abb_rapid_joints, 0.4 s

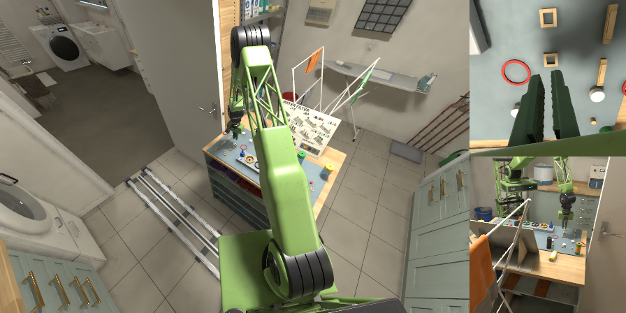R joints -4 56 101 0 23 40, 878 58 921, -1 0 -100, 59 81 -1, 11. Torso joints 842. Base. Head -8 50. Camera 16 184 1759, 64 -9 -77, -14 -99 0
MoveAbsJ [-4.1,56.1,100.8,-0.4,23.5,40.4], vmax, fine, tool0;
g_MoveTo 10.7;
Set_torso [841.7];
Set_base [0.0,0.0,0.0];
Set_head [-7.9,49.9];

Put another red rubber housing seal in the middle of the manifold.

MoveAbsJ [-5.5,62.6,84.9,0.3,32.3,51.1], vmax, fine, tool0;
Set_base [0.1,0.1,0.0];
Set_head [-7.8,50.0];
